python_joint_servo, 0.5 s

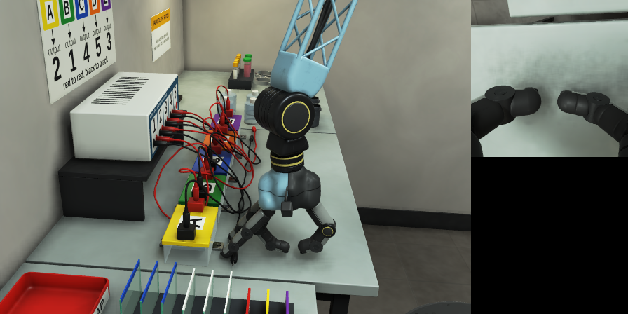R joints -43 51 8 105 -3 30 36, 448 470 19, -13 -3 -99, 96 25 -13, 15, tips 0 -20 158, 30 126 156, 0 18 160, -30 125 157. Torso joints 579. Base. Camera 214 1235 550, 39 -83 -39, -90 -44 2
arm.servo_j([-0.742, 0.896, 0.132, 1.840, -0.058, 0.521, 0.625])
arm.gripper.move(0.015)
arm.move_thumb(0.000, -0.020, 0.158)
arm.move_index(0.030, 0.126, 0.156)
arm.move_middle(0.000, 0.018, 0.160)
arm.move_ring(-0.030, 0.125, 0.157)
torso.move(0.579)
base.move(0.000, 0.000, 0.000)

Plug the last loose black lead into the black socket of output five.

arm.servo_j([-0.767, 0.860, 0.132, 1.947, -0.049, 0.450, 0.647])
arm.move_index(0.030, 0.124, 0.156)
arm.move_middle(0.000, 0.019, 0.160)
arm.move_ring(-0.030, 0.124, 0.157)
